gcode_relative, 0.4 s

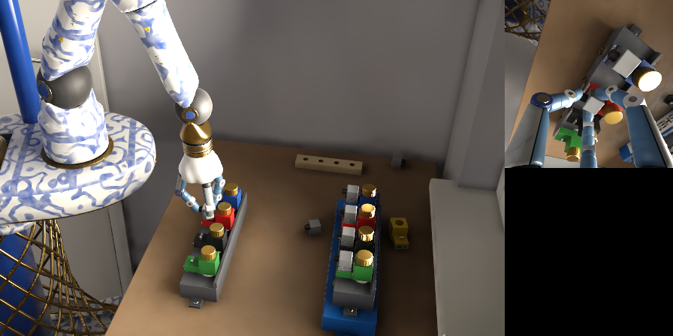R 333 -157 904, 5 -2 -100, 95 -30 5, 24, tips 0 -19 145, 17 10 145, -19 9 145. Base. Camera 301 -1218 1758, 10 81 -58, 99 -13 0

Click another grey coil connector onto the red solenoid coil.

G91 G1 X0.7 Y-0.3 Z3.9 A0.0 B0.0 C0.0 S9.4
